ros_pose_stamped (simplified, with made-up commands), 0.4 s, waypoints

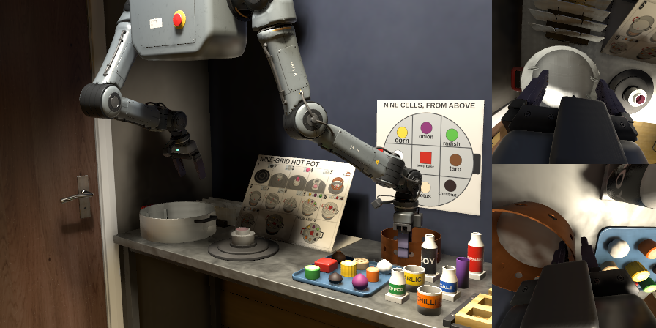R 363 -474 43, 0 0 -100, -97 -24 0, 28. L 246 285 217, 34 0 -94, 0 -100 0, 94. Base. Camera -1078 -1147 540, 74 66 -15, 66 -75 -3
right_pose: {position: {x: 0.3632, y: -0.4736, z: 0.0434}, orientation: {x: 0.787, y: -0.616, z: -0.002, w: 0.001}}
right_gripper: {position: 0.0278}
left_pose: {position: {x: 0.2464, y: 0.2847, z: 0.2175}, orientation: {x: -0.985, y: 0.000, z: -0.175, w: 0.001}}
left_gripper: {position: 0.0940}
base: {forward: 0.0000, left: 0.0000, turn_left: 0.000}

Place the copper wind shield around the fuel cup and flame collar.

right_pose: {position: {x: 0.3635, y: -0.4738, z: 0.0437}, orientation: {x: 0.788, y: -0.616, z: -0.002, w: 0.001}}
right_gripper: {position: 0.0026}
